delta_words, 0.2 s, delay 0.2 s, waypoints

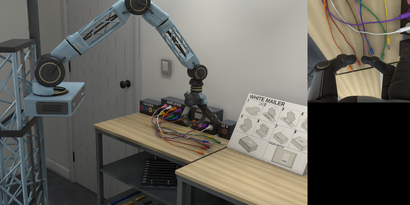R 217 655 1980, -2 100 -3, 91 3 41, 12, tips 0 -19 158, 30 123 158, 0 17 160, -30 125 157. Base. Camera 757, 0 26 97, 100 -1 0

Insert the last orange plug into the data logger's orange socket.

R down 5 near 25 cw 33 tipright 1 close 1t500500500i500503498m500500500r500501500 B500500500
